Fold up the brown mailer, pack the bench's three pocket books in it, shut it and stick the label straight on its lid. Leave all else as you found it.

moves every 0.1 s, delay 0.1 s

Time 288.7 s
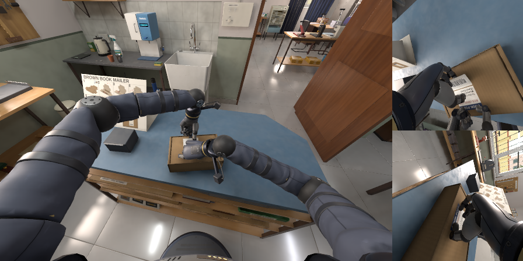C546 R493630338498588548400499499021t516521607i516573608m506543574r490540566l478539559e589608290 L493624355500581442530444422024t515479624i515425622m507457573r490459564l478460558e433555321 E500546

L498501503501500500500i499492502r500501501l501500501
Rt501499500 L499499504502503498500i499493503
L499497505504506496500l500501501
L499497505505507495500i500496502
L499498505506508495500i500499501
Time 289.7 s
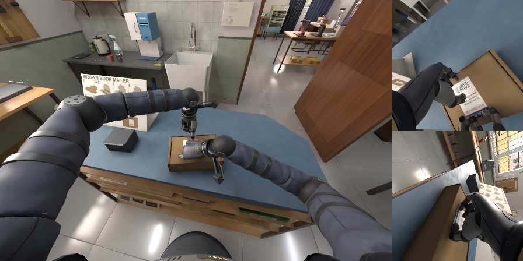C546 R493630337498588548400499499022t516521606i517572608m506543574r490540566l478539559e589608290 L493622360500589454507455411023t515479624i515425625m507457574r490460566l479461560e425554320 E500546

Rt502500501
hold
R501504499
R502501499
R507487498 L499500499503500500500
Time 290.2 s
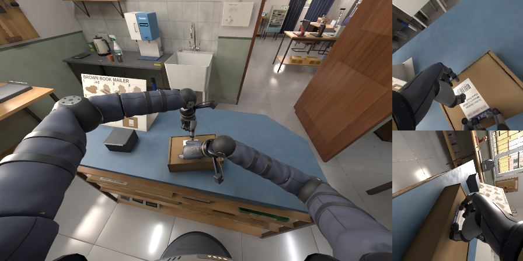C546 R493630337499588548400499499021t516521606i517573608m506543574r490540566l478539559e589608290 L493622361500591458502458409022t515479624i515428625m507457574r490460566l479461560e423554320 E500546

R514472498i500501500 L500500499506500500500
R529470497t499500500i500499500 L500499498507500500500
R543480495i500499499 L500499498508500500500
R549485494t499500499 L501499498508500500500
R550486494 L501499498507500500500e497493499
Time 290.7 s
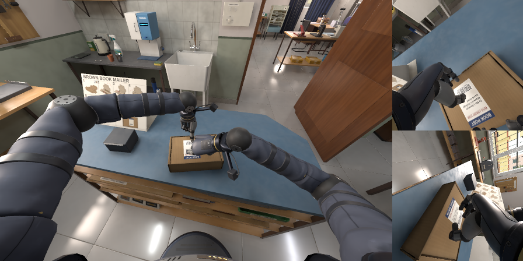C546 R505620336499588547400500499022t517521607i517573608m506543574r490540566l478539559e599601288 L493622360501594467502467406022t515479624i515428625m507457574r490460566l479461560e420553319 E500546

R550486494 L500500498507500500500
R547486495 L499500496508500501500
R540485497 L500502487512500501500
R533484499 L500504477515500500500
R529483500 L500506475514500500500
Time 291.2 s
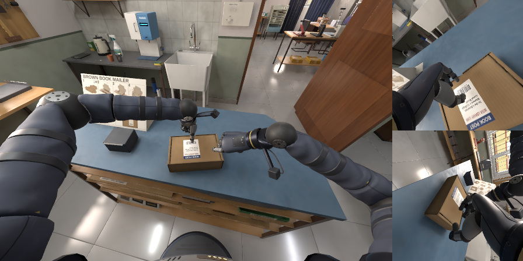C546 R532610333499588547400499499022t517521606i517573607m506543574r490540566l478539559e622586271 L493622357500599486502486401022t515479624i515428625m507457574r490460566l479461560e416551318 E500546

R528482501 L500507479511500500500
R529483502 L501509488
R529483502 L501510497
R529483501 L500511500499500500500
R526484501 L499510500
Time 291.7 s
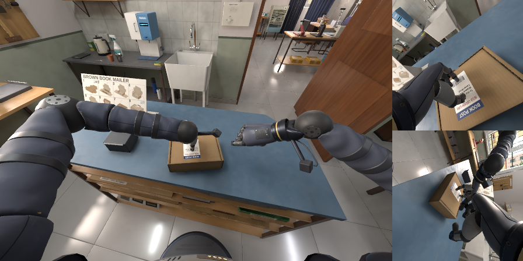C546 R546602333499588547400500499022t517521606i517573607m506543574r490540566l478539559e629577263 L493625350500600499502499400022t515479624i515428625m507457574r490460566l479461560e416553318 E500546

R516491500 L499509499499500500500
R505498501 Li500501500
L499509500t501497500i501506499m500500499r500500499l500500499
L499509500499500501500t501492499i501510498m500500497r500500497l500500497
Lt501490499i501511498l501500497
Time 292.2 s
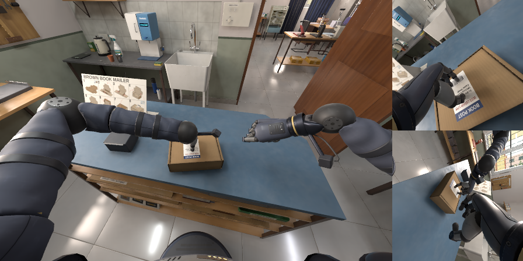C546 R553598333499588547400500499022t517521606i517573607m506543574r490540566l478539559e631572259 L493626351501600499502499400022t515479624i515428625m507457574r490460566l479461559e416554318 E500546

Lm500500497r500500497
R501501503 Lt501502501i499492501m500500502r500500502l500500502
Lt501504501i499490502r500499503l500500502
hold
Lt501503501m499500502l500500501
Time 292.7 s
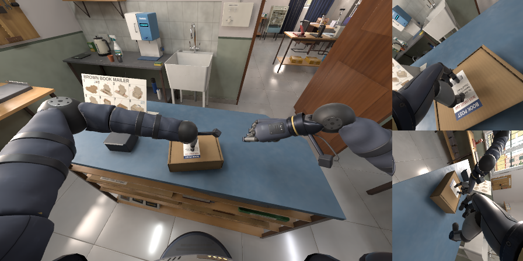C546 R553598333499588547400500499022t517521606i517573607m506543574r490540566l478539559e631572259 L494626351501600498501498400019t514478624i516431625m507457573r490460565l479461559e416554318 E500546

Li499495501r500500501
Lt502503502i499495501
Rt498492504i498508504 L494499501t502512501i499486500e498494499
R501501502t498488512i498516516 L487480501t503523500i500475499e487483495
R502500501t499482517i499518517 L478464503t501529498i500474498e476477490
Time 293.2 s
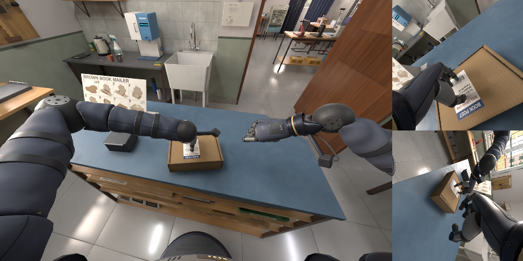C546 R553598333499588547400500499029t516517609i515578611m506543574r490540566l478539559e631572259 L492625350500600497502497400031t516485625i515421625m506457574r490460566l479461559e415553317 E500546

R502499499t500485513 L467461504t499515499i500487500e466476484
R502499498t502489505i501506502 L458466504501500500500t498503500i500498501e460480479
R502500499t500496501 L453471505e457484474
R502500501i500502500 L451472507
R502501501 L450473507500500500500t500499500i500501500
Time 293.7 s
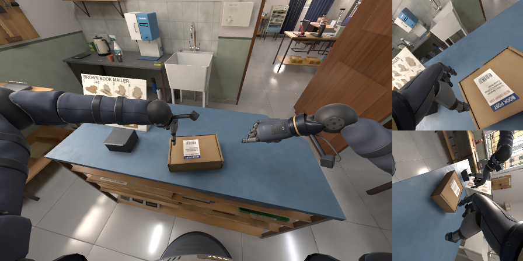C546 R555598333499588547400499499056t516498625i515596625m506543574r490540566l478539559e632571257 L472607353500600499502499400058t515503624i515404626m506457574r490460566l479461559e398542308 E500546

R503500500 L450473507
L450473506e467493466
R502500499 L462479504
L482490502
hold
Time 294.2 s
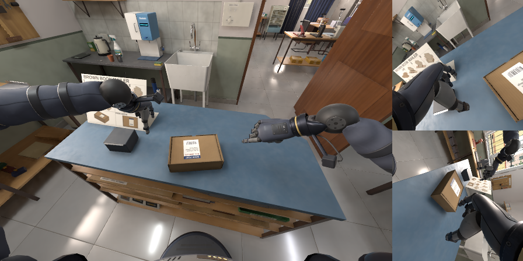C546 R556598333499588547400500499056t516498625i515596625m506543574r490540566l478539559e632570257 L448594356501600499502499400057t515502624i515404625m506457574r490460566l479461559e379539292 E500546

hold
hold
L499500499501500500500
R499499499 L499500499
R498499498 L500500500
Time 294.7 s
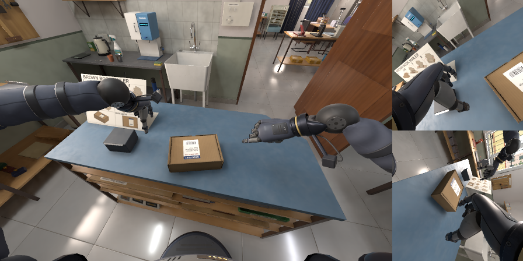C546 R556598333499588547400500499056t516498625i515596625m506543574r490540566l478539559e632570256 L448594356500600500502500400057t515502624i515404625m506457574r490460566l479461559e378539290 E500546

R499499498
hold
hold
hold
hold
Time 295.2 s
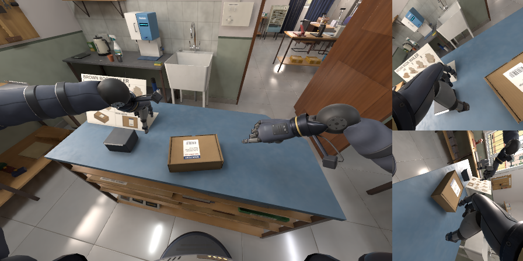C546 R556598333499588547400500499056t516498625i515596625m506543574r490540566l478539559e632570256 L448594356500600500502500400057t515502624i515404625m506457574r490460566l479461559e378539291 E500546

hold
hold
hold
hold
hold
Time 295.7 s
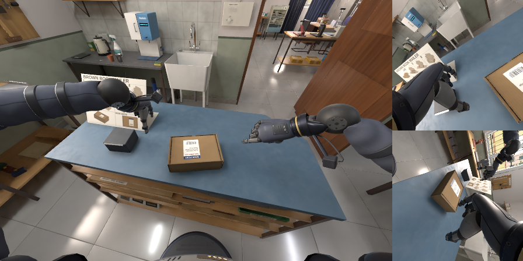C546 R556598333499588547400500499056t516498625i515596625m506543574r490540566l478539559e632570256 L448594356500600500502500400057t515502624i515404625m506457574r490460566l479461559e378539291 E500546

done
